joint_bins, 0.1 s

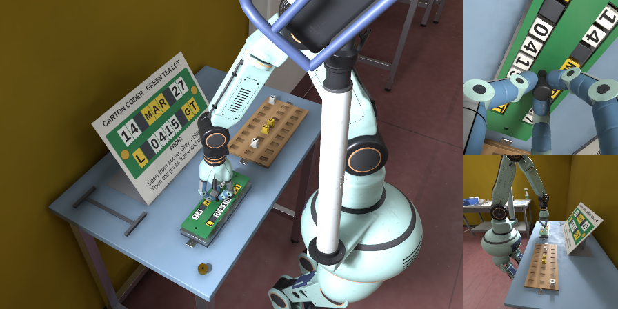R joints -43 16 130 -12 29 42, 252 240 74, 0 -2 -100, 98 20 0, 11, tips 0 -12 146, 13 7 146, -12 8 147. Torso joints 283. Base. Camera -329 809 1049, 48 -52 -71, -74 -68 0

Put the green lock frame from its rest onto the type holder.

128 130 128 127 126 128 18 128 128 128 128 128 128 128 128 128 128 128 128 128
